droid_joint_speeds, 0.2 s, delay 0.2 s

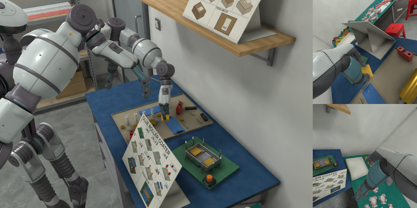R joints 105 38 -60 109 70 -106 61, 637 -106 645, 0 0 -100, 100 0 0, 119, tips 21 -14 152, 30 130 154, 6 130 155. L joints 87 78 -99 104 114 -45 -57, 554 400 166, 0 1 -100, -39 92 1, 18, tips 21 -32 153, 23 -84 155, 9 -55 80. Torso joints 560. Base. Camera 1058 -808 1118, -34 76 -56, 92 38 -6

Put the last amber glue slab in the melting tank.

[0.00, 0.00, 0.00, 0.00, 0.00, 0.00, 0.00, 0.00, 0.000, 0.000, 0.000, 0.000, 0.000, 0.000, 0.000, 0.000, 0.000, 0.09, -0.16, -0.09, 0.09, -1.21, 0.23, 1.94, 0.98, 0.000, 0.000, 0.000, 0.000, 0.000, 0.000, 0.000, 0.000, 0.000, 0.000, 0.000, 0.000, 0.00]
